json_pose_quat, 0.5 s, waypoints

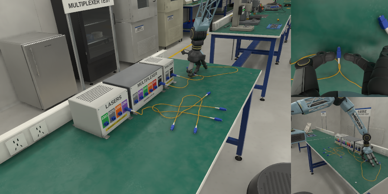R 691 -424 7, 8 -6 -100, -34 -94 3, 23, tips 0 -24 158, 30 125 157, 0 22 160, -30 125 156. Camera 515 1005 585, 31 -83 -46, -95 -32 -7
{"arm": {"position": [0.691, -0.424, 0.007], "rotation": [0.024, 0.984, -0.172, 0.043], "gripper": 0.023, "thumb": [0.000, -0.024, 0.158], "index": [0.030, 0.125, 0.157], "middle": [0.000, 0.022, 0.160], "ring": [-0.030, 0.125, 0.156]}}

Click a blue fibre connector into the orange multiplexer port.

{"arm": {"position": [0.686, -0.422, 0.003], "rotation": [0.024, 0.984, -0.172, 0.045], "gripper": 0.022, "index": [0.030, 0.124, 0.156], "ring": [-0.030, 0.125, 0.157]}}
